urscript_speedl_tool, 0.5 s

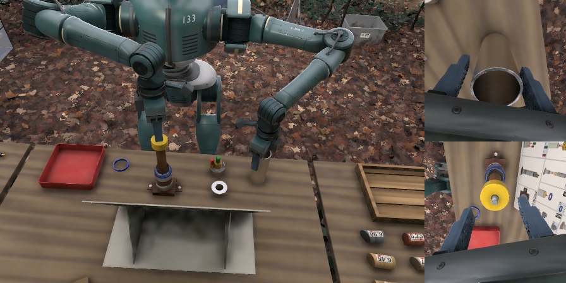R -124 594 603, 1 100 0, 22 0 -97, 60. L 187 774 655, 1 100 1, 57 -1 82, 67. Base. Camera 1633, 3 73 69, 100 -4 0

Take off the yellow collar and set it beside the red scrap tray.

speedl(in_tool([-0.001, 0.000, 0.096, -0.01, 0.02, 0.00]), a=5) # right
rq_move(208) # right
speedl(in_tool([0.000, 0.000, -0.005, 0.00, 0.00, 0.00]), a=5) # left
rq_move(98) # left
set_base([0.000, 0.000, 0.000])
